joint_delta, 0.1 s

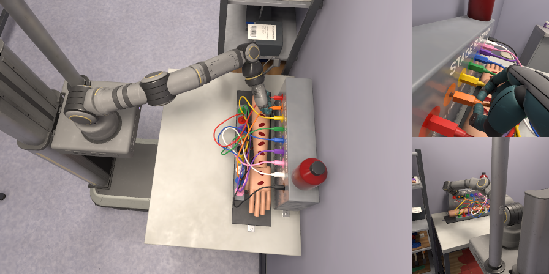R joints 0 67 50 51 85 -88 -30, 668 79 972, 54 -8 -84, -9 -100 4, 0, tips 12 32 90, 16 46 91, 5 38 53. Torso joints 553. Base. Camera 482 -388 1901, -3 35 -94, 100 8 -1

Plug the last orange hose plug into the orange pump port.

R480518496453496502478500t506524482i505478481m500500500 B500500500
